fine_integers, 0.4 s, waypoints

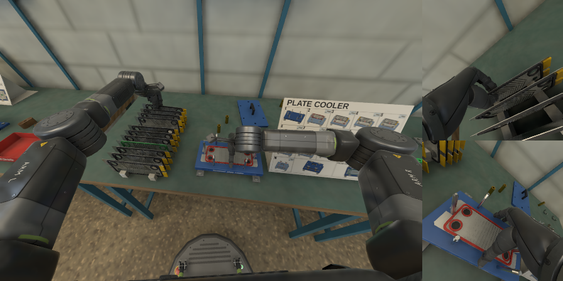R 448 -105 54, -2 5 -100, 99 -12 -2, 96, tips 15 -16 121, 21 109 123, 4 113 122, -13 111 119, -27 104 103. L 742 246 89, 0 0 -100, -99 16 0, 0, tips 15 -39 123, 23 -53 126, 7 -53 124, -10 -41 61, -21 -40 55. Base. Head -3 46. Camera 92 -4 537, 66 -3 -75, -5 -100 0
44785,-10479,5381,-23176,-20439,-374,9600,1538,-1643,12097,2103,10864,12300,430,11344,12201,-1309,11114,11911,-2684,10357,10250,74206,24622,8876,-20326,23917,21,0,1498,-3907,12346,2319,-5285,12588,654,-5298,12436,-952,-4061,6093,-2073,-3987,5529,0,0,0,-473,8040

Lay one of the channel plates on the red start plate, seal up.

44931,-10295,12784,-22929,-20778,-646,9559,1522,-1704,12077,2183,11242,12101,430,11144,12301,-1302,11138,11903,-2755,10689,10015,74206,24568,14796,-20320,23923,7,7,1694,-5837,11513,2071,-4168,12155,528,-4545,12022,-1045,-4150,5636,-2100,-4063,5208,-7,15,1,-481,8032
